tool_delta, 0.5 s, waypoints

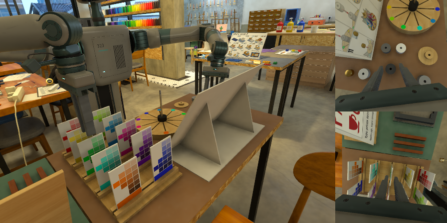R -240 263 468, -1 100 0, -71 -1 71, 21. L 206 383 931, -19 93 -32, -87 0 50, 58. Base. Camera 431, -2 43 90, 100 6 0

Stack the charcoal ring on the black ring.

L493496508500500500500 B500500500
